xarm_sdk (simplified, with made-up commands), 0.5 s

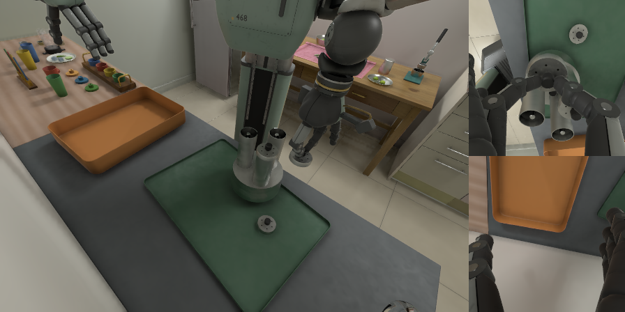R 436 -388 337, 0 0 -100, 0 100 0, 126, tips 0 -75 145, 23 74 147, 0 74 147, -23 74 147. L 450 228 233, 1 -1 -100, 87 -50 1, 11, tips 0 16 144, 23 -85 142, 0 -12 145, -23 -81 144. Base. Camera 852 188 560, -67 -21 -71, -36 93 7
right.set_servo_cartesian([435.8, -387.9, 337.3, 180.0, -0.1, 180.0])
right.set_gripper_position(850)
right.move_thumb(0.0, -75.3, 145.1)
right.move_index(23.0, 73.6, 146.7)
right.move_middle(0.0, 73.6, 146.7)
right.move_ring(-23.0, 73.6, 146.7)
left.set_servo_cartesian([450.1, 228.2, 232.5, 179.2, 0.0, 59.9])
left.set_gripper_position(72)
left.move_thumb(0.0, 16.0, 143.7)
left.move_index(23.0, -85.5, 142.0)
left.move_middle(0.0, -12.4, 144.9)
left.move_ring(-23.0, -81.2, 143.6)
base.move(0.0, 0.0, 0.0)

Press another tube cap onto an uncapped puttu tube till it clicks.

right.set_servo_cartesian([435.7, -388.5, 337.2, 179.9, -0.1, 180.0])
left.set_servo_cartesian([393.2, 165.5, 268.5, 179.6, 0.0, 59.9])
left.set_gripper_position(0)
left.move_thumb(0.0, 2.5, 138.0)
left.move_index(23.0, -79.2, 144.8)
left.move_middle(0.0, 6.6, 136.1)
left.move_ring(-23.0, -77.1, 145.0)
base.move(0.0, 0.1, 0.0)
